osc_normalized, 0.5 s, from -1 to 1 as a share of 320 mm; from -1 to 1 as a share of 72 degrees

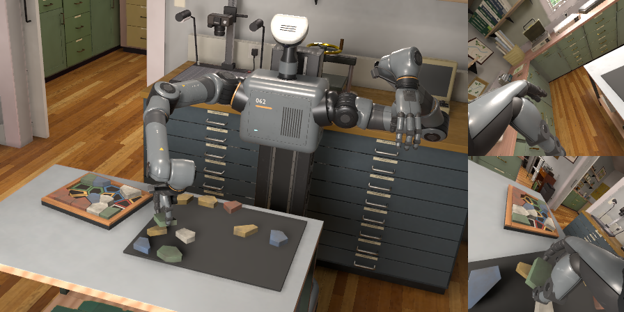R 563 -235 73, 1 1 -100, -74 -67 -1, 36, tips 17 10 123, 27 80 125, 6 45 63, -14 43 56. L 371 401 384, 0 0 -100, -96 -29 0, 96, tips 17 13 122, 29 -106 123, 6 -107 125, -18 -107 121. Base. Camera 1947 373 990, -87 -25 -42, -30 95 6

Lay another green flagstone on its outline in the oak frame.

[-0.110, -0.295, 0.000, 0.005, -0.009, -0.481, 0.57, 0.000, 0.000, 0.000, 0.000, 0.000, 0.000, 0.000, 0.000, 0.000, 0.000, 0.000, 0.000, 0.000, 0.000, 0.000, 0.000, 0.000, 0.000, -1.00, 0.000, 0.000, 0.000, 0.000, 0.000, 0.000, 0.000, 0.000, 0.000, 0.000, 0.000, 0.000, 0.000, 0.000, 0.000]
